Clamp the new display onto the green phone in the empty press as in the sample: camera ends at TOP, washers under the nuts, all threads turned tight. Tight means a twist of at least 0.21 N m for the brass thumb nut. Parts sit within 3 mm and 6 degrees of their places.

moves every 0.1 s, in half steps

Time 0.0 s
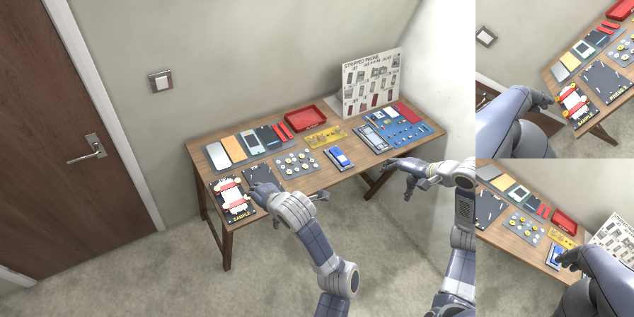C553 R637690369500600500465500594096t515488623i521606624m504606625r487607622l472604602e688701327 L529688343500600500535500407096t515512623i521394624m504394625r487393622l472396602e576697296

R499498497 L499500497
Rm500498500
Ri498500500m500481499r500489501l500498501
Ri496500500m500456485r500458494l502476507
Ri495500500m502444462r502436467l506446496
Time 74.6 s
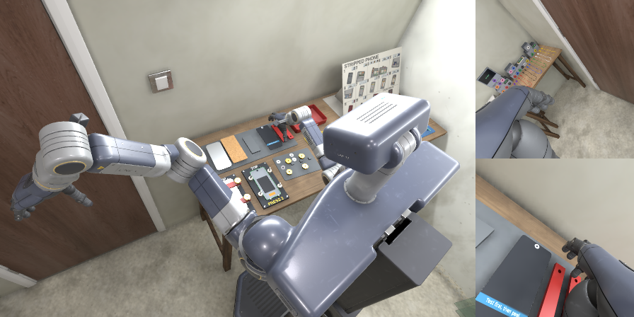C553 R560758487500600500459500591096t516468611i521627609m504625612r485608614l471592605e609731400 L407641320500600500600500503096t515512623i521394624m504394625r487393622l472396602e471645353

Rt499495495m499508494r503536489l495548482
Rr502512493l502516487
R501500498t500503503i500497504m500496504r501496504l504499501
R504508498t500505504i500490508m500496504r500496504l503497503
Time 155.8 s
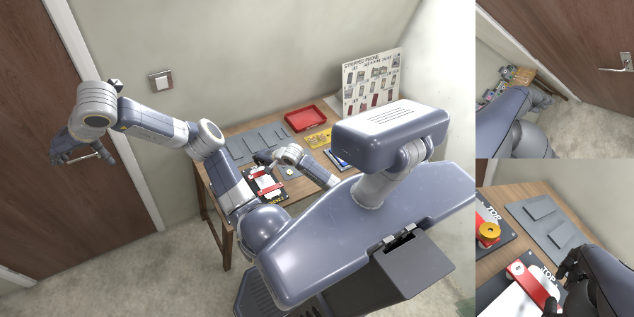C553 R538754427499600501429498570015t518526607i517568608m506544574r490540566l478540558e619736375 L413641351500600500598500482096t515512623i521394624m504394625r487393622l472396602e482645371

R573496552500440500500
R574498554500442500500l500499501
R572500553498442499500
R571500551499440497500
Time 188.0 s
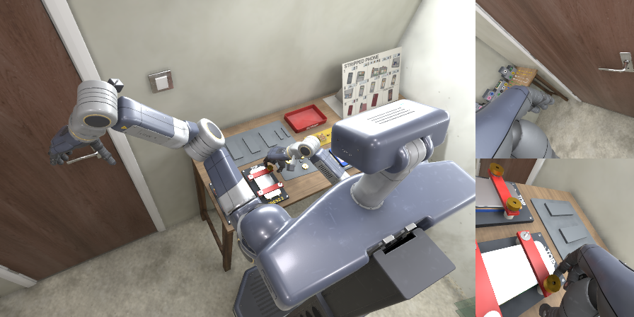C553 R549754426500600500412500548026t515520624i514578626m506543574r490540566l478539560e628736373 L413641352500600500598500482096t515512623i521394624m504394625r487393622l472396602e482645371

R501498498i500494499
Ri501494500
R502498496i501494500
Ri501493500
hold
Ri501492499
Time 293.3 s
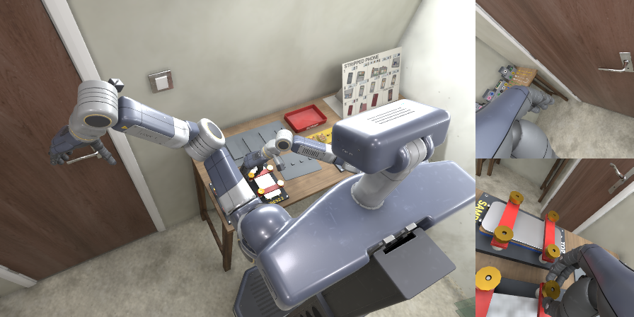C553 R525755417500600499400500493019t514530623i524563624m507564624r490540561l479540555e626716409 L413641352500600500598500482096t515512623i521394624m504394625r487393622l472396602e482645371

R500498500500542500500t504528489i498488496m499487495r500500497l500500498e506514483
R500498500502542501500l500500498
R499498502502538501500
R501498503500536500500t509528489r500501497l500501498
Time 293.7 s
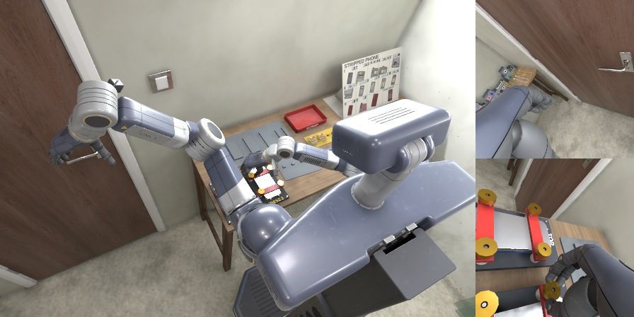C553 R525755416500600499402500522017t510531623i525562624m506564624r490540559l479540553e626719404 L413641351500600500598500482096t515512623i521394624m504394625r487393622l472396602e482645371

R501498503500536500500
R501498503500536500500
R501498503502536501500t512528489r499501499l500501499e488512488
R501498503502536501500
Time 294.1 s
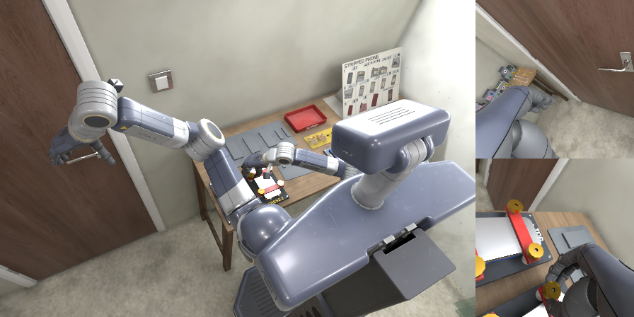C553 R524755416499600500411500547017t509531623i525562624m506564624r490541557l478542552e624723400 L412641351500600500598500482096t515512623i521394624m504394625r487393622l472396602e482645371

R501498503500536500500t513528489r500501499
R501498503500538500500
R503498504501538498500t514528488m499486494r500502499
R503498504501536498500
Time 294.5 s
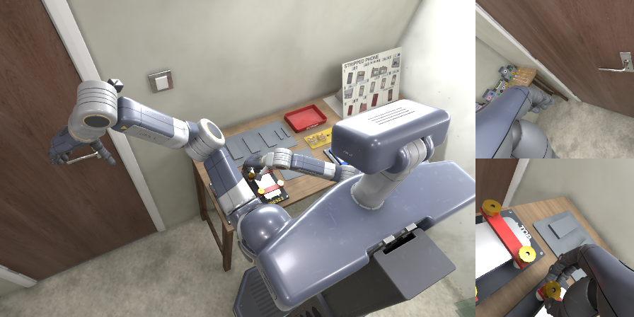C553 R524755416500600499425500566017t511531623i525562624m506564624r490542556l478542551e620726397 L412641352500600500598500482096t515512623i521394624m504394625r487393622l472396602e482645371

R503498504502536501500
R503498504502538501500
R502498505500538500500t511522492i497492497m500490496
R502498505500538500500t504507498i499497499m500496499e471496506
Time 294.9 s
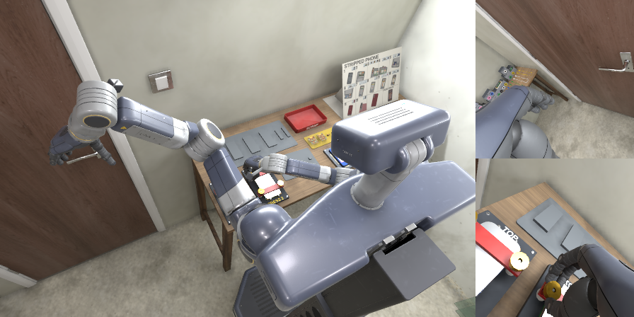C553 R524755416499600499447500585017t511531623i525562624m505564624r490543556l478542551e615727395 L412641351500600500598500482096t515512623i521394624m504394625r487393622l472396602e482645371

R503498504501536498500t500499500i500501500m500501500
R505498504501522498500t501498500i500503500m500502500
R504498502500508500500t501498500i500503500m500504500
Rt501497500i500504500m500505500
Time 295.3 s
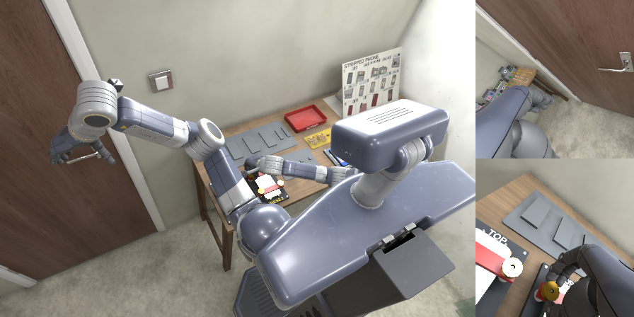C553 R524755417500600500459500591024t510527623i525565624m505567624r490543556l478542551e611727396 L412641352500600500598500482096t515512623i521394624m504394625r487393622l472396602e482645371

Rt503493501i500507501m501506501r500498504l501498503
Rt505492501i499507501r500499503l500499503
Rt504495501m501503501r500498507l501498505
Rr500499504l500499503
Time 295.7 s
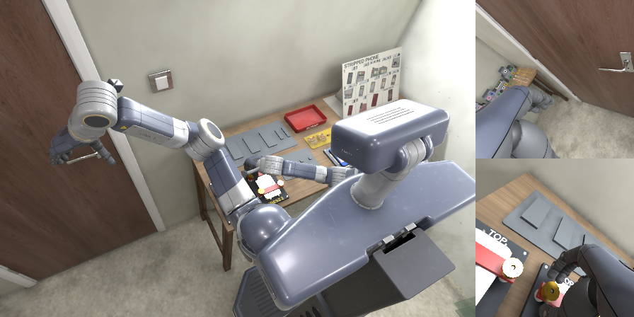C553 R524755417500600500459500591037t515520624i524572625m506572625r490541561l478540555e611727396 L412641352500600500598500482096t515512623i521394624m504394625r487393622l472396602e482645371

R502500496i499501500m500501500
Rt500504500i500499500m500497500r500499504l500499504
Rt500512500i500490500m500489500
R504500497t500513500m500488500
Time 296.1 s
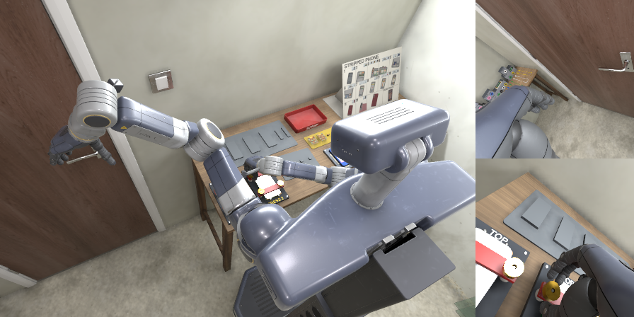C553 R524755416500600500459500591026t515526624i524567625m506566626r490540565l478539559e611727396 L412641352500600500598500482096t515512623i521394624m504394625r487393622l472396602e482645371

Ri500490500m500495500
Rt500499499i500496500
Rt501509497i499497499m500494497l501500499
Rt502521493i498491497m500487495r500500497l501500497
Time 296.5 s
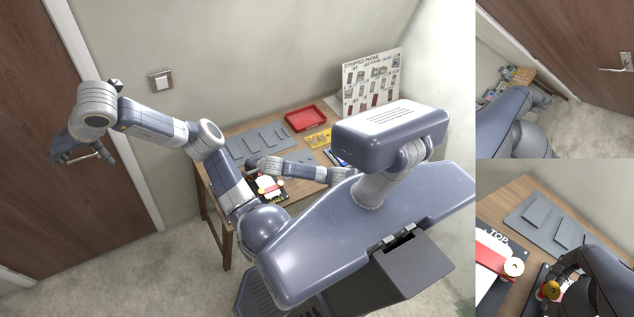C553 R524755416500600500459500591021t515528624i524564625m506564626r490540566l479539559e611727396 L412641352500600500598500482096t515512623i521394624m504394625r487393622l472396602e482645371

Rt502524492
Ri498490496m499488495r500500497
R503498499500508500500i498490497r500500497l501501497
R503498499500520500500m499487495
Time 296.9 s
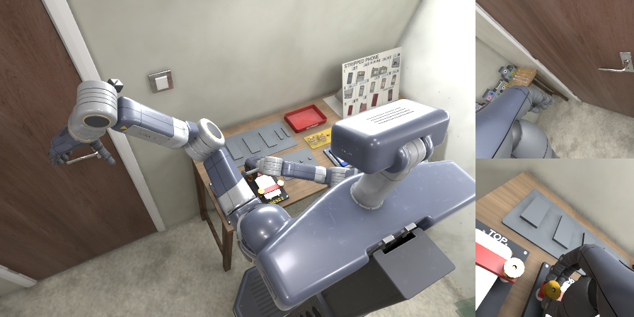C553 R524755416500600499463500593019t515530624i524563625m506564626r490540562l479539556e610727395 L412641352500600500598500482096t515512623i521394624m504394625r487393622l472396602e482645371

R503498499500526500500r500500497
R504498500500530500500t503525491i498489496m500485494r500500497l500500498
R504498500500532500500t505528490i498488496m500484493l500500498
R504498500500532500500t506531488i498487495m499482492r500501497l500500498
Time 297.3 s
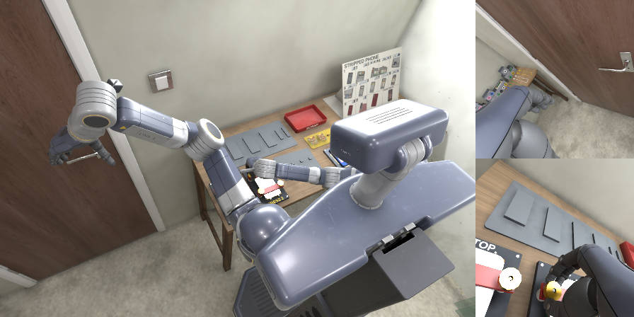C553 R524755416500600500482500598018t512530624i524562625m506565626r490540559l479540553e605726395 L412641352500600500598500482096t515512623i521394624m504394625r487393622l472396602e482645371

R505498498500532500500m499481491l500501498
R507498499500532500500t509530487
R507498499500532500500r499501499
R507498499498532499500
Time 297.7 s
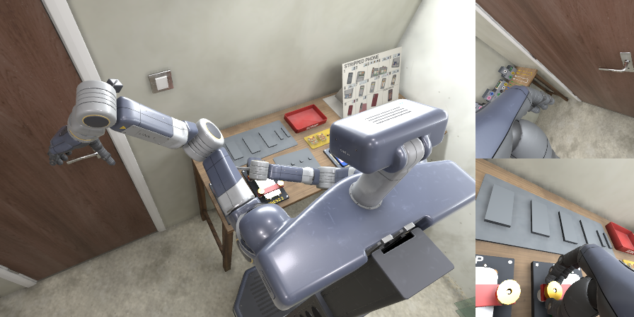C553 R523755416499600500508500600017t510531623i524560624m508566626r490541557l479541552e599725395 L412641352500600500598500482096t515512623i521394624m504394625r487393622l472396602e482645371

R509498500499522497500t512529488m497479490r499502499l500501499
R509498500501510498500
hold
Rt512530488
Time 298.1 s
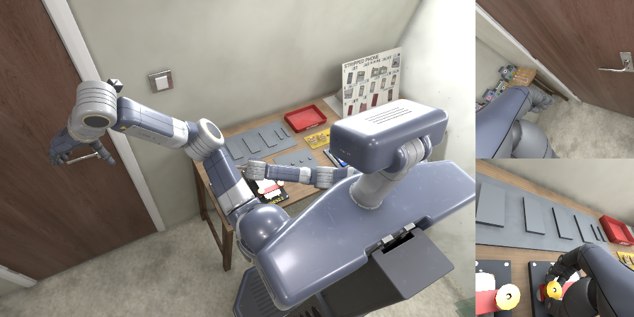C553 R524755416500600500514500599016t511531623i525561624m504564625r490543556l478542551e596725394 L412641352500600500598500482096t515512623i521394624m504394625r487393622l472396602e482645371

R507498499
hold
R503498499500500500500
Rt512529488m501481492
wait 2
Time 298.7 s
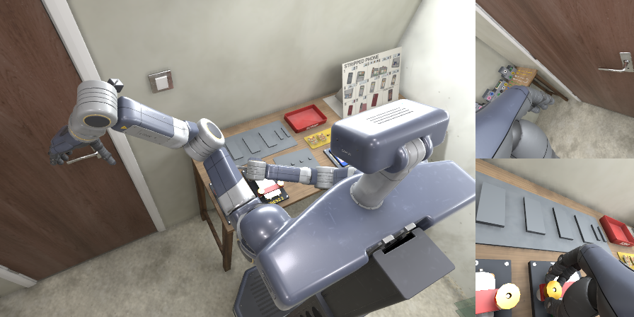C553 R524755416500600500513500599016t512532624i525561624m505565626r490543556l478542551e596725394 L413641352500600500598500482096t515512623i521394624m504394625r487393622l472396602e482645371

R503498499500500500500
Rt513529487i496487495m501481491
hold
hold
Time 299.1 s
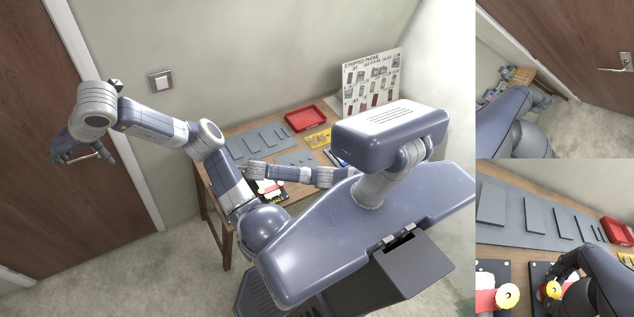C553 R524755416500600500513500599017t513531624i525562625m506565626r490543556l478542551e596725394 L412641352500600500598500482096t515512623i521394624m504394625r487393622l472396602e482645371

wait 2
Rt508520493i498491497m499487494
Rt502505499i499498499m500497499
Rt500499500i500501500m500501500
Rt500498500i500503500m501502500
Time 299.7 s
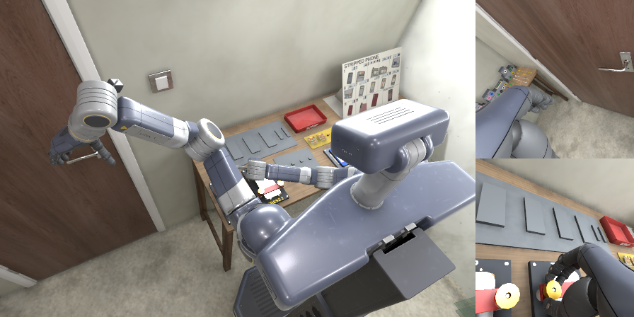C553 R524755416500600500513500599020t513529624i525563625m506567626r490543556l478542551e596725394 L412641352500600500598500482096t515512623i521394624m504394625r487393622l472396602e482645371

Rt501497500i500503500m501503500
Rt501494500i500505500m500504500r500500501l500500501
Rt502491500i500510500m500508499r500500503l500499504
R503500499t501493500i499508500m500506499r500499503l501497504
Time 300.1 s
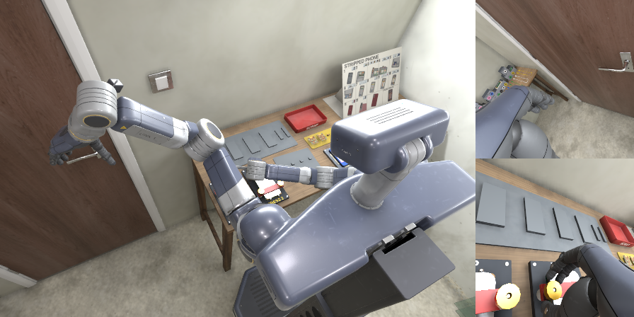C553 R524755416500600500513500599034t514523624i525571625m506573626r490542558l478541553e596725394 L412641352500600500598500482096t515512623i521394624m504394625r487393622l472396602e482645371

Rm500503499r500498507l500499504
Ri499501501m500499500r500499504
Rr500500504l500500502
Rr500500502l501500502
Rt501500501r500500502
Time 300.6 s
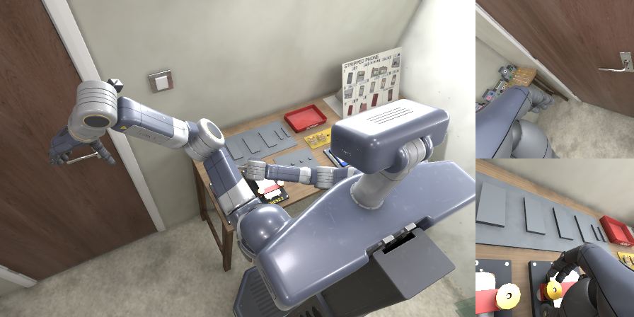C553 R524755416500600500513500599038t514520624i524574626m506573625r490541564l478540557e596725394 L412641352500600500598500482096t515512623i521394624m504394625r487393622l472396602e482645371

Rr500500502l501500502
Rr500500502
hold
Rr500499501l500500501
R503498499500502500500
R504498500500504500500l500499501
hold
